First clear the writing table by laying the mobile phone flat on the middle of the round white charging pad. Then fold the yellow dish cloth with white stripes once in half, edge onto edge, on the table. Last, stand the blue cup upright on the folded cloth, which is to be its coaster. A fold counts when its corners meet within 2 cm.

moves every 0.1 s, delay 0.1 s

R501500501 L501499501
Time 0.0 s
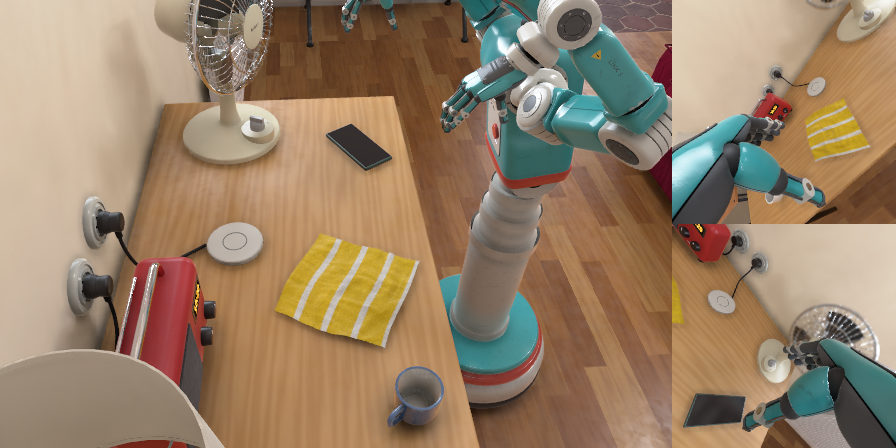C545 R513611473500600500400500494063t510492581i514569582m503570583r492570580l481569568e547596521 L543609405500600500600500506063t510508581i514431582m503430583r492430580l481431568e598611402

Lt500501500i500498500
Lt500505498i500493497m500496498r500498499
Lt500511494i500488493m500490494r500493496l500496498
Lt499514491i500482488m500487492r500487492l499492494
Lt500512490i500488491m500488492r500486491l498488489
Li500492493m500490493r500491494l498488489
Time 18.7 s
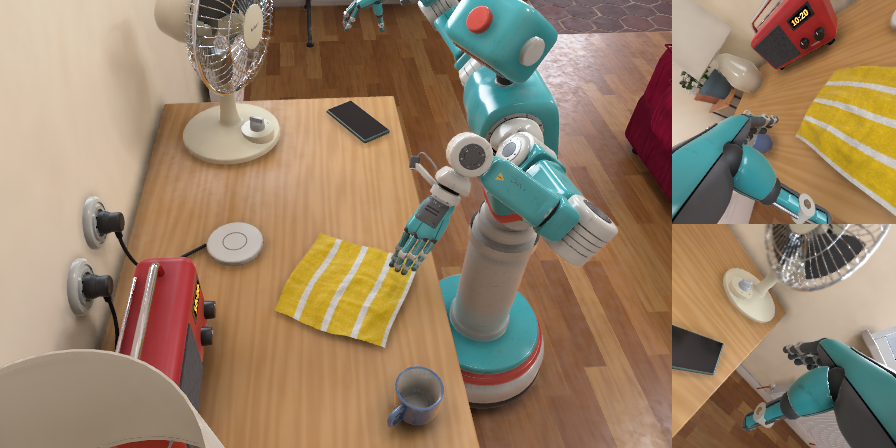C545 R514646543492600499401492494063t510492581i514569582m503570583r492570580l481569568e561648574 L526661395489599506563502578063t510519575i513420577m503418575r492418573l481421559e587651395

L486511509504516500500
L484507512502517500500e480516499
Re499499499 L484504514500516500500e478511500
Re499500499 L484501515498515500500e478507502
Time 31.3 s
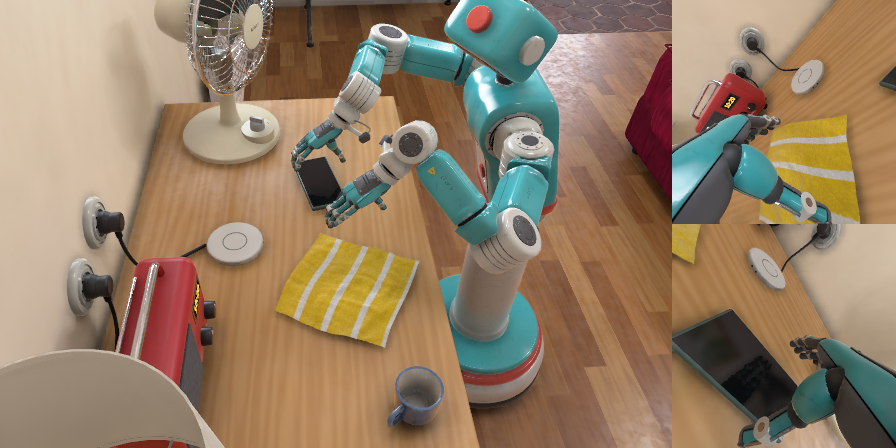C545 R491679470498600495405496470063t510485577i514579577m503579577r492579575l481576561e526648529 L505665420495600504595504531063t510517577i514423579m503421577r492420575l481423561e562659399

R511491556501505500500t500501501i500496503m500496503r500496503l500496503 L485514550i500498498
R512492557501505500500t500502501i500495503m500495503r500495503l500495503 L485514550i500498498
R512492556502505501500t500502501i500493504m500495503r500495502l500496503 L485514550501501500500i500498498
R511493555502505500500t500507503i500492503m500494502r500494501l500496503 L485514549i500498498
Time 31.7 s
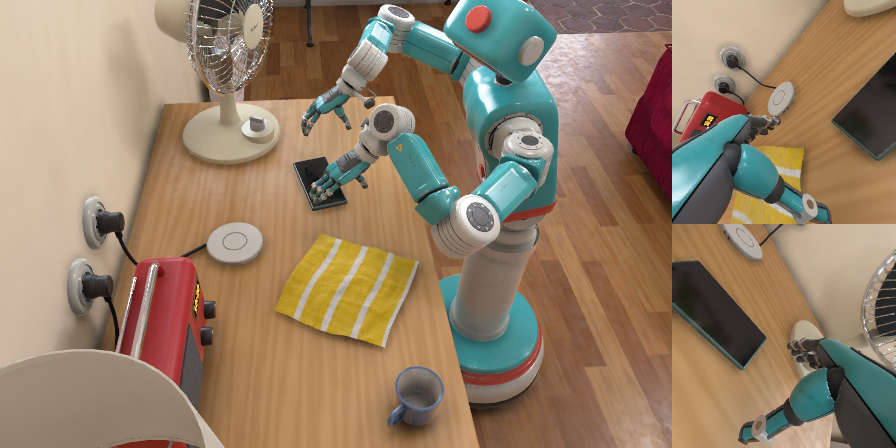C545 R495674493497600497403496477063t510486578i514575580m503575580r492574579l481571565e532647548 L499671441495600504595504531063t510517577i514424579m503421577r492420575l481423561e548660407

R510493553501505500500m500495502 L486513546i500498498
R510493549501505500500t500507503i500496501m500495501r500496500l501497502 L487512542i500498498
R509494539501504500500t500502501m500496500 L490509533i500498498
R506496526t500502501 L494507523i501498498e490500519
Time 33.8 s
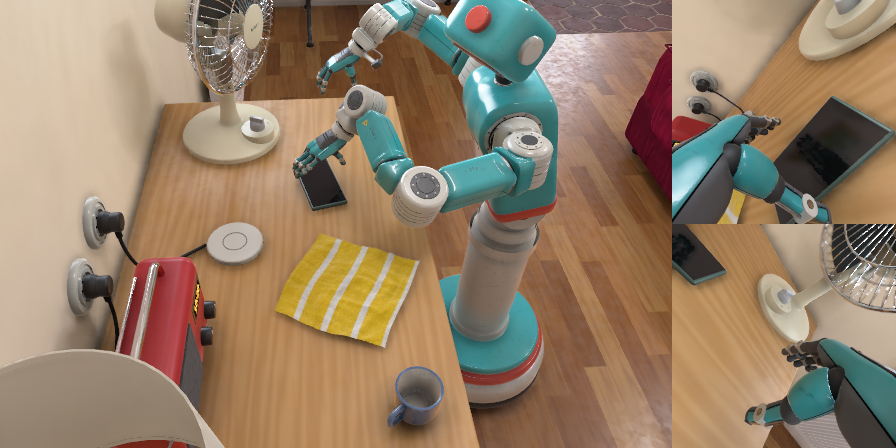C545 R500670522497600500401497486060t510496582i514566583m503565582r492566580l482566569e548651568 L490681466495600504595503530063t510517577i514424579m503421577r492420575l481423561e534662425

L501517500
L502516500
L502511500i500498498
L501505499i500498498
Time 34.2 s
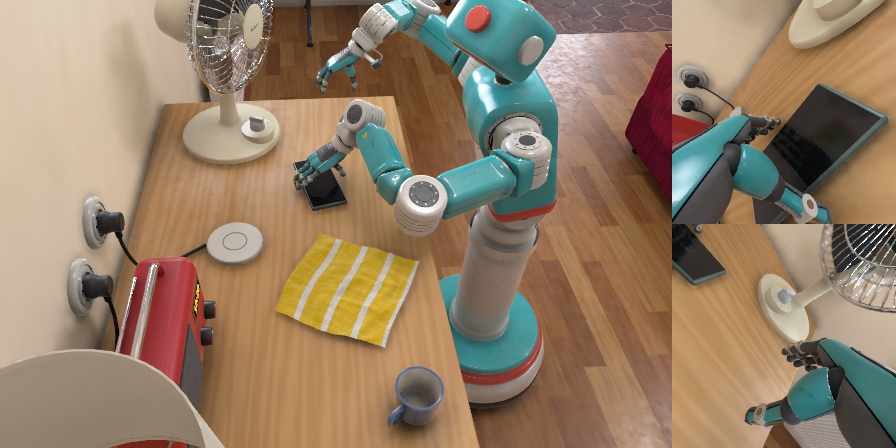C545 R500671522497600500401497486060t510496582i514566583m503565582r492566580l482566569e548651568 L490688466495600504596503529063t510517577i514424579m503421577r492420575l481423561e535667424

Li500496497
Li501496496
Li501496496
Li500499498
L501497499t500499500i500500499
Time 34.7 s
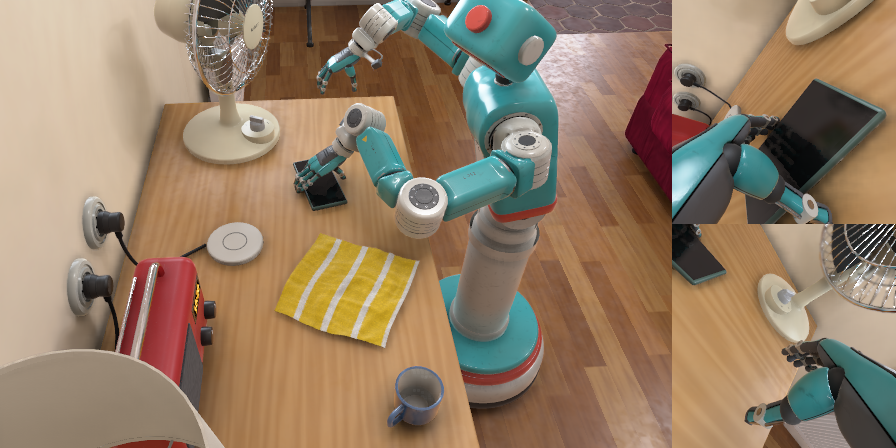C545 R500671522497600500401497486060t510496582i514566583m503565582r492566580l482566569e548651568 L490690466496600504596503529063t510518576i514421578m503421577r492420575l481423561e535667424

L500494499i500500499
L500496499i500499498
L501500500i500498498
L501502500t500498502i500506502m500505504r500505504l500506504
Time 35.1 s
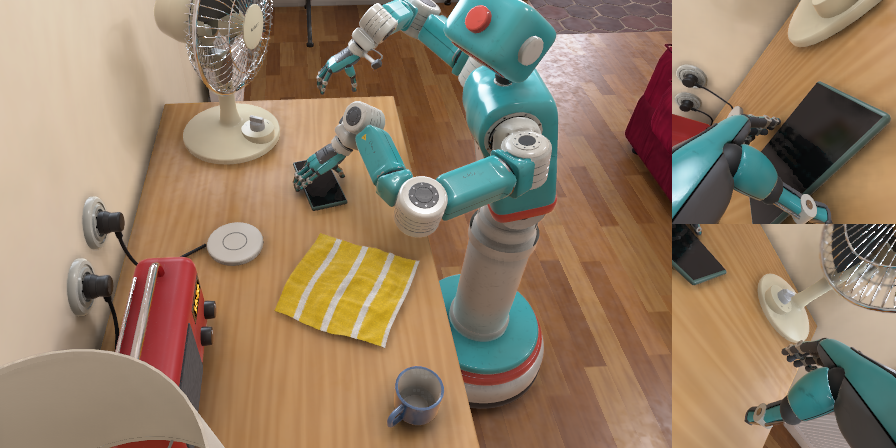C545 R500671522497600500401497486060t510496582i514566583m503565582r492566580l482566569e548651568 L490688466495600504595503530063t510517576i514424579m503421577r492420575l481423561e535667424

Lt500488506i500511504m500512506r500512506l500510508
Li500509503m500512504r500512505l500510507
Li500502501m500506502r500506502l500504503
Lt500496502m500506501r500503500l500502501
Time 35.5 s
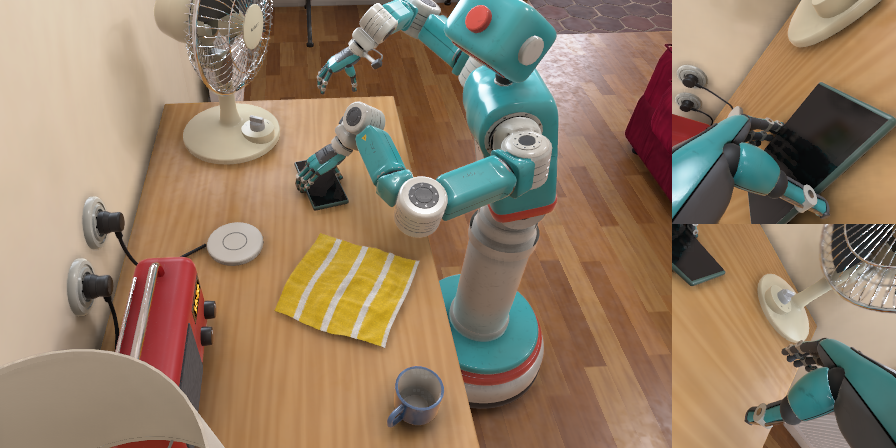C545 R500670522497600500401497486060t510496582i514566583m503565582r492566580l482566569e548651568 L490689466495600504595504530063t510513579i514431582m503427582r492430580l481431568e535667425

Lm500504501r500502500
Lr500501500
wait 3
Lt500491503i500503501m500500501r500502501l500501501
Lt500486504i500506502m500502500r500503501
Lt500480505i500509503m500504501
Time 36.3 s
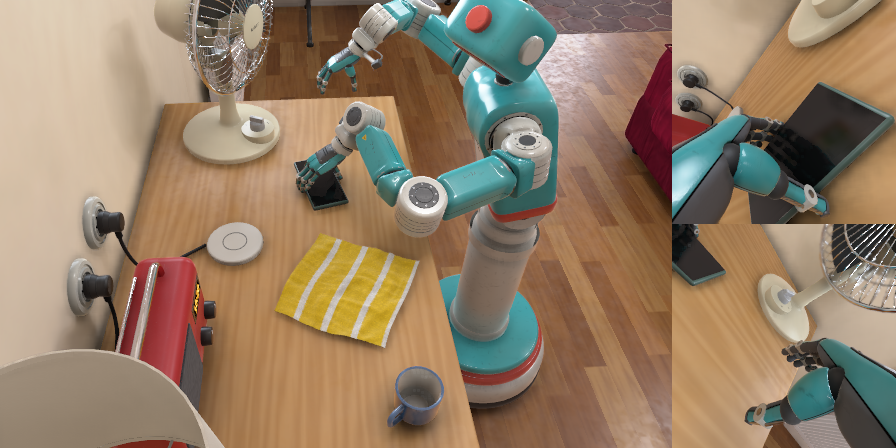C545 R500670522497600500401497486060t510496582i514566583m503565582r492566580l482566569e548651568 L490689466495600504595504530063t510512580i514430582m503429582r492432580l481434569e535667425

L501501499t500481504
hold
L501503499i500510503r500504501
L501504499t499483504
L502503499
L501501499
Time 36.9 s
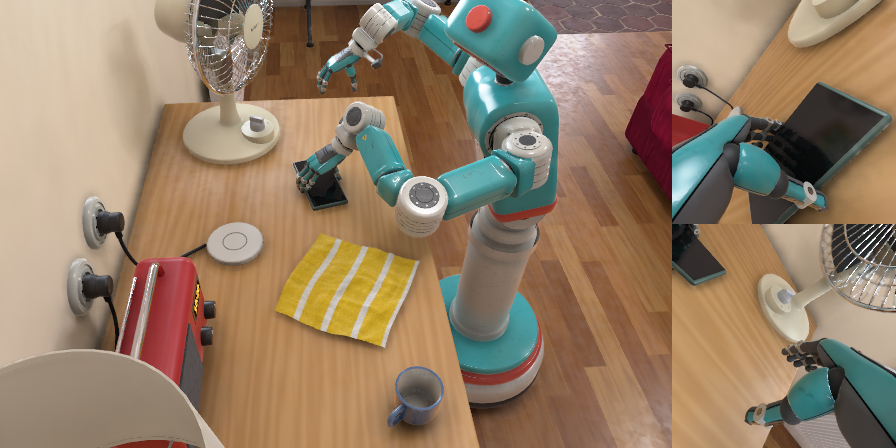C545 R500670522497600500401497486060t510496582i514566583m503565582r492566580l482566569e548651568 L490688466495600504595504529063t510510580i514430582m503430582r492431580l481435569e535667424

L501500499
L501498499
L501493498
L499488495
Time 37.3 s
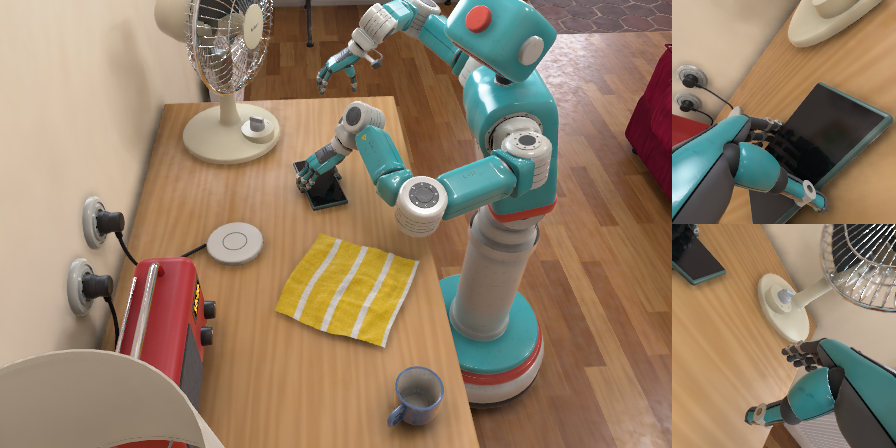C545 R500671522497600500401497486060t510496582i514566583m503565582r492566580l482566569e548651568 L490688466495600504596503529063t510511580i514430582m503431582r492431580l481435569e535667425

L494487486
L488489477500500501500
L483492468
L480495463499500501500
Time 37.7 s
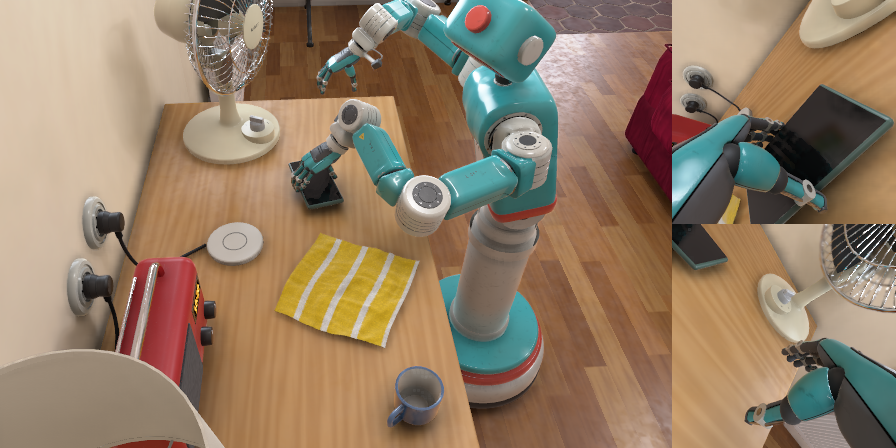C545 R500670522497600500401497486060t510496582i514566583m503565582r492566580l482566569e548651568 L487684461495600504595503529063t510511580i514431582m503431582r492431580l481435569e536665422

L479496461499499502500
L479496462
L478496464
L478496466500500501500e500495501
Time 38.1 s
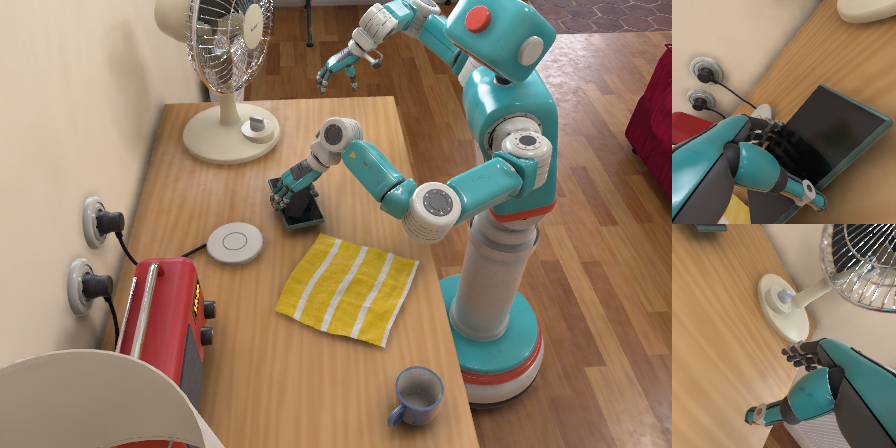C545 R500670522497600500401497486060t510496582i514566583m503565582r492566580l482566569e548651568 L479683447493600503595505530063t510511580i514431582m503431582r492431580l481435569e538664418

L479497472499500503500e496494505
L480498478498500505500t500484504r501504501
L480499483498500506500
L479499485498500507500
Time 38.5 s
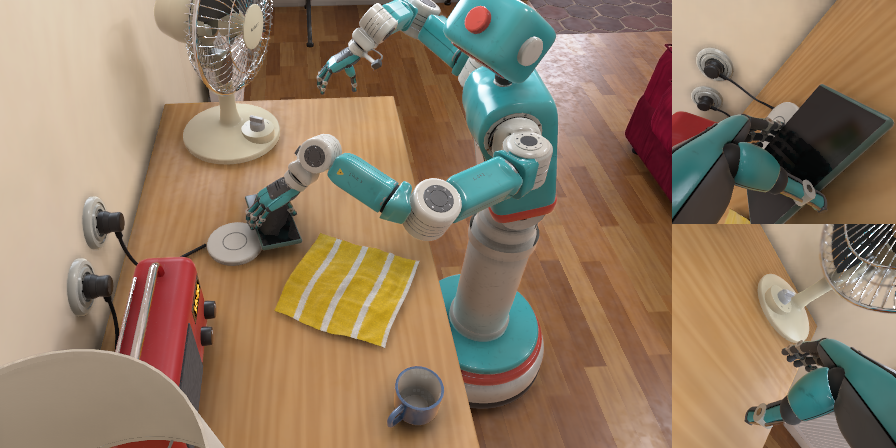C545 R500670522497600500401497486060t510496582i514566583m503565582r492566580l482566569e548651568 L468682433490599502595509530063t510511580i514431582m503431582r492431580l481435569e538662419

L478499486497500507500
L479500487497500507500
L483500490498500506500
L488500493499499505500
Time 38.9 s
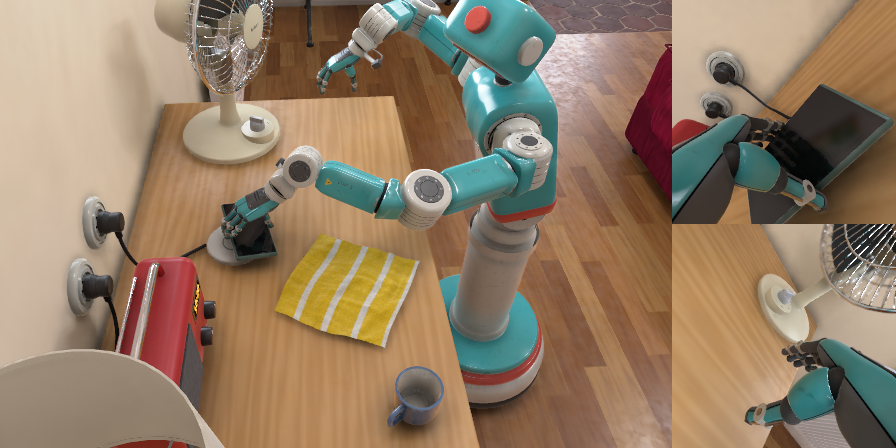C545 R500670522497600500401497486060t510496582i514566583m503565582r492566580l482566569e548651568 L458682427481598499594519529063t510511580i514431582m503431582r492432580l481435569e535661424

L495499496
hold
hold
hold
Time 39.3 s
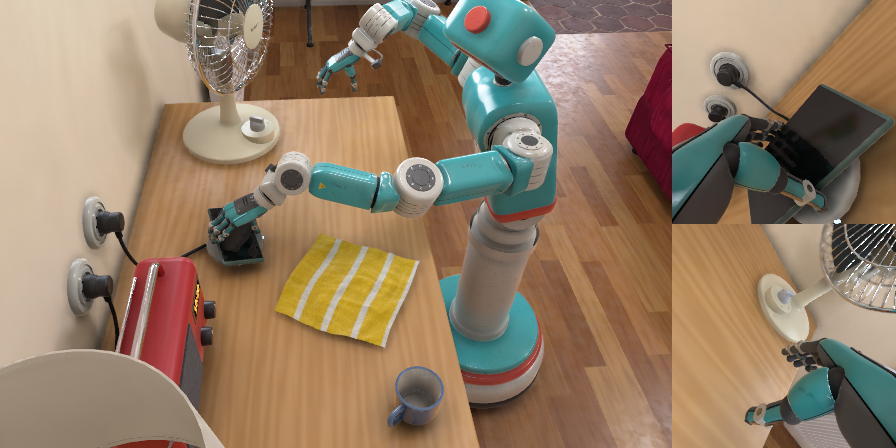C545 R500670522497600500401497486060t510496582i514566583m503565582r492566580l482566569e548651568 L453682425477597498593523530063t510511580i514431582m503431582r492432580l481435569e532660429

hold
L503502500
L502504500
L502505500
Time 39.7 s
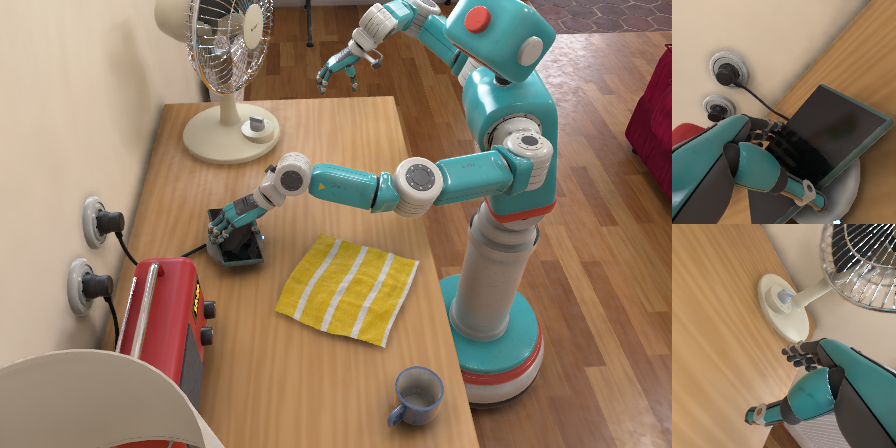C545 R500670522497600500401497486060t510496582i514566583m503565582r492566580l482566569e548651568 L453683424477597498593523530063t510511580i514431582m503431582r492432580l481435569e532660430

L502505500t500488503i499507502m500501500r500502500
Lt500496502i500502501r500501500
Lt500501500i500499500m500499500r500499500l500499500
L503503500t500503498i500496498m500496499r500496499l500497499
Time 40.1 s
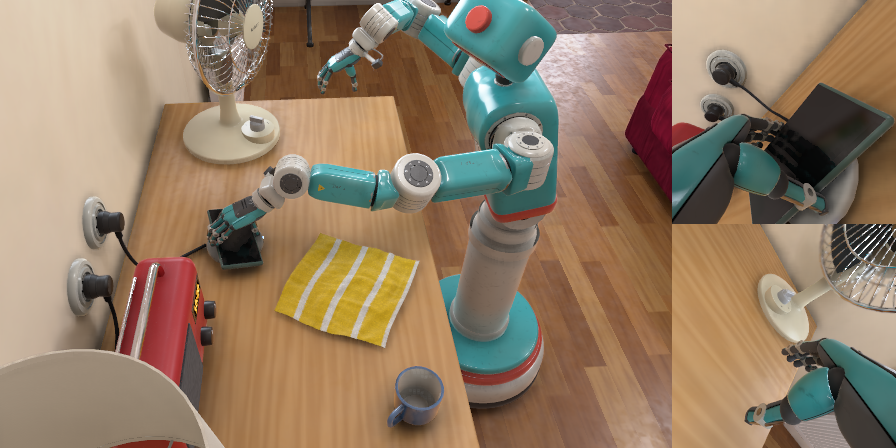C545 R500670522496600500401496486060t510496582i514566583m503565582r492566580l482566569e548651568 L453684425477597498593523530063t510512580i514431582m503431582r492432580l481435569e532660432

hold
Lt501502499
Lt501504497i500494496m500494496r500494497l500496497
Lt501509494i500490494m500492495r500492495l500490492
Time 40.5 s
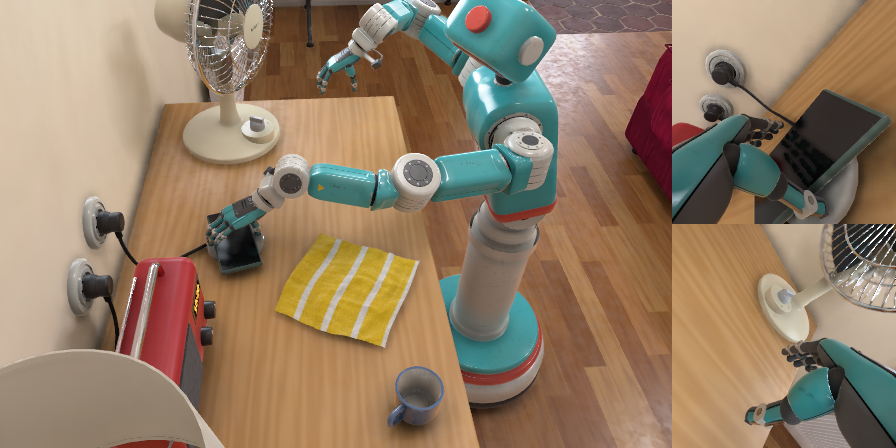C545 R500671522497600500401497486060t510496582i514566583m503565582r492566580l482566569e548651568 L453684425477597498593522530063t509513579i514429582m503427581r492428579l481432568e531660432

Lt500509493i500491494r500493495
Lt500507494i500494495
hold
Lt500500499
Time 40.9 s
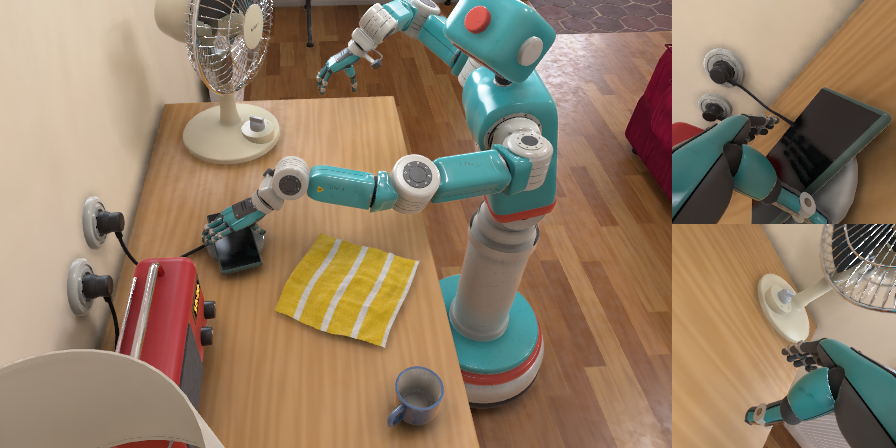C545 R500671522497600500401497486060t510496582i514566583m503565582r492566580l482566569e548651568 L453685425477597498593523530063t509522572i513421577m503420577r492420574l481423560e531661432

Lt500498503r500499500
Lt500497504
hold
Lt501497502
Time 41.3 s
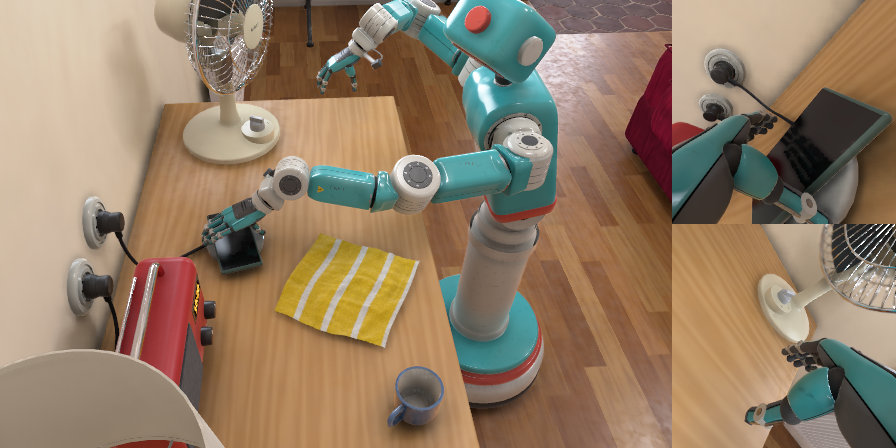C545 R500670522497600500401497486060t510496582i514566583m503565582r492566580l482566569e548651568 L453684424477597498593523530063t510521574i514420575m503419577r492419574l481422560e532661432

Lt500496502
hold
Lt500497501
hold
L504496500
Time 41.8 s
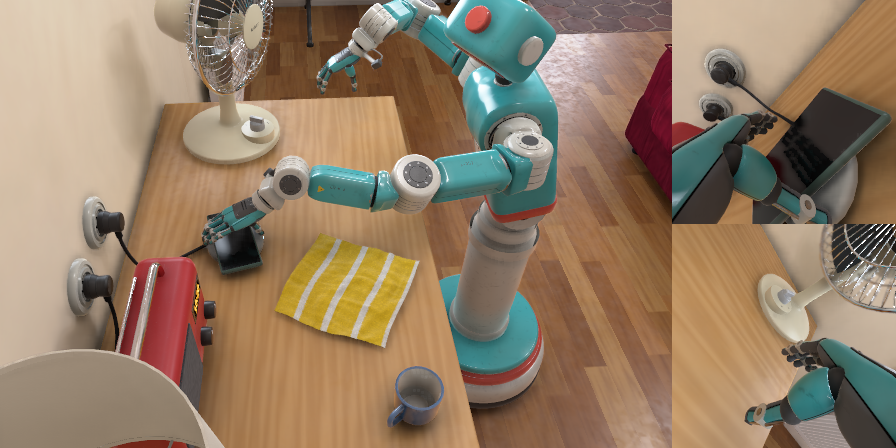C545 R500670522497600500401497486060t510496582i514566583m503565582r492566580l482566569e548651568 L453684425477597498593523530063t510519575i514420575m503419577r492419574l481422560e532661432

L505489500
L508483500500501500500t500500501r500501500
L514479500499503500500t500501500i500500501
L525483497499507499500t500498501i501500500m500501500r500502501l500501501
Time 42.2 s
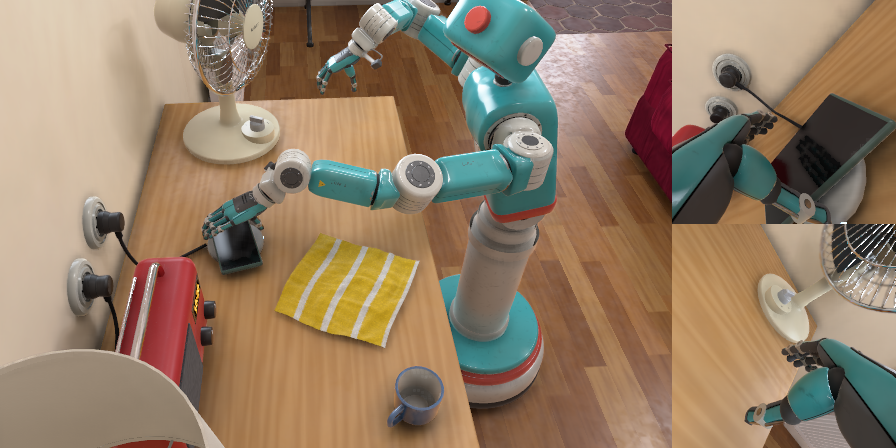C545 R500671522497600500401497486060t510496582i514566583m503565582r492566580l482566569e548651568 L454679425477597498593523529063t510517576i514420575m503419577r492419574l481422560e532659430

L537492494499512497500t500493503i500503501m500503501
L546500492499516495500t500498501i500502501m500502501r500503502l500502502
L550502493499518494500t500498501i500502501l500502502e533507461
L551503493499518494500t500503499i500501502m500503503r500503502l500503503e535503466
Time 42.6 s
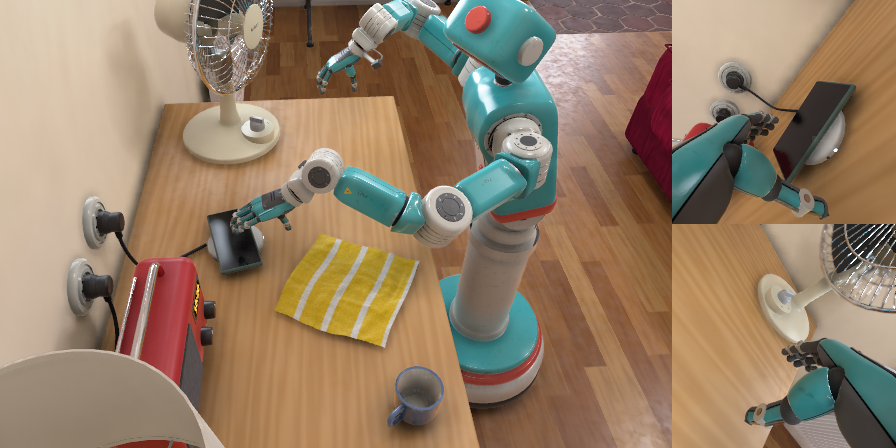C545 R500670522497600500401497486060t510496582i514566583m503565582r492566580l482566569e548651568 L469677422481598500598518512063t510514578i514422576m503422577r492422576l481424562e541662414

L550503493499518495500t500499500i500503502m500503502l500502502
L550503492499518495500t500498502i500504503m500504503r500503502l500503502
L550503492499518494500t500498501i500502501m500501500
L548503493499518494500t500493502i500504501m500502500r500503502l500503502
